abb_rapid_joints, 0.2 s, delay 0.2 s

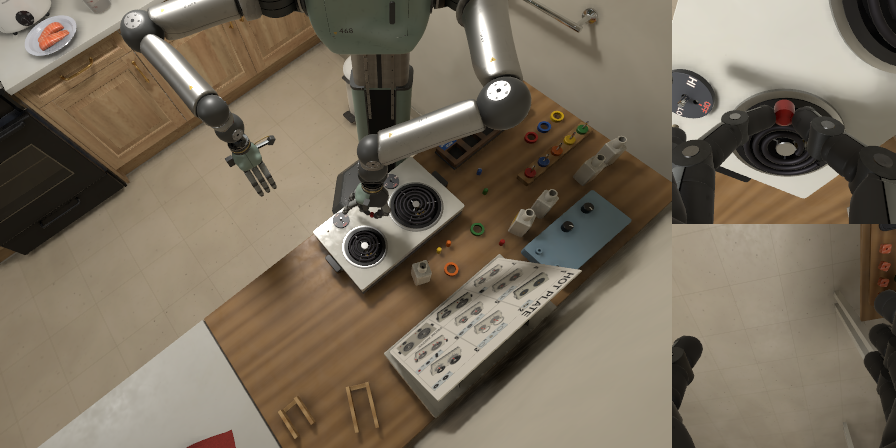R joints 94 71 -111 125 -75 -9 104, 388 -343 182, 0 0 -100, 78 62 0, 115, tips 0 -67 145, 23 66 147, 0 66 147, -23 66 147. L joints 90 15 -113 101 -64 -9 69, 478 23 137, 9 -5 -100, 27 96 -2, 10, tips 0 15 145, 23 -78 145, 0 -13 146, -23 -78 145. Torso joints 915. Base. Camera 964 122 1204, -38 -17 -91, -13 98 -13
T_ROB_R: MoveAbsJ [94.0,70.7,-110.6,125.1,-75.1,-8.7,104.4], vmax, fine, tool0;
T_ROB_R: g_MoveTo 114.7;
T_ROB_R: Set_thumb [0.0,-66.7,144.8];
T_ROB_R: Set_index [23.0,65.5,146.7];
T_ROB_R: Set_middle [0.0,65.7,146.7];
T_ROB_R: Set_ring [-23.0,65.5,146.9];
T_ROB_L: MoveAbsJ [90.2,14.9,-113.2,100.8,-63.8,-8.9,69.1], vmax, fine, tool0;
T_ROB_L: g_MoveTo 10.0;
T_ROB_L: Set_thumb [0.0,14.8,144.7];
T_ROB_L: Set_index [23.0,-77.5,144.8];
T_ROB_L: Set_middle [0.0,-12.9,146.0];
T_ROB_L: Set_ring [-23.0,-78.0,145.4];
Set_torso [915.5];
Set_base [0.0,0.0,0.0];

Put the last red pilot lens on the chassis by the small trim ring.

T_ROB_R: MoveAbsJ [93.9,70.6,-110.7,125.1,-75.0,-8.8,104.4], vmax, fine, tool0;
T_ROB_R: g_MoveTo 114.9;
T_ROB_R: Set_thumb [0.0,-66.8,144.7];
T_ROB_R: Set_index [23.0,64.9,146.6];
T_ROB_R: Set_middle [0.0,66.3,146.9];
T_ROB_R: Set_ring [-23.0,64.6,146.8];
T_ROB_L: MoveAbsJ [88.1,-2.7,-113.8,79.2,-61.7,-1.9,57.1], vmax, fine, tool0;
T_ROB_L: g_MoveTo 0.0;
T_ROB_L: Set_thumb [0.0,7.1,141.9];
T_ROB_L: Set_index [23.0,-78.0,144.7];
T_ROB_L: Set_middle [0.0,-2.1,141.9];
T_ROB_L: Set_ring [-23.0,-77.9,145.4];
Set_torso [916.7];
Set_base [0.0,-0.1,0.0];
